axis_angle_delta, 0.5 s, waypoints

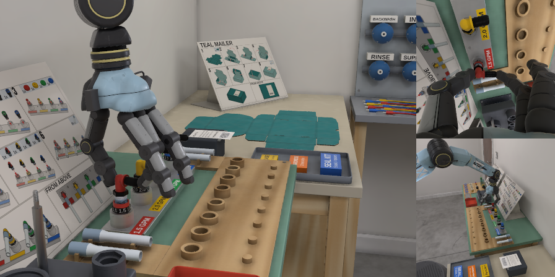R 865 -72 97, -8 5 -100, -81 57 9, 43, tips 0 -34 176, 30 95 176, 0 32 178, -30 96 176. Camera 844 692 375, -14 -95 -28, -99 15 0

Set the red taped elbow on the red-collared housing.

position: 0.1 0.2 0.0; rotation: 0.06 0.00 -1.00 7.4; gripper: 2.8; thumb: 0.0 1.2 -0.3; index: 0.0 0.0 0.0; middle: 0.0 -1.8 -0.5; ring: 0.0 0.1 -0.1
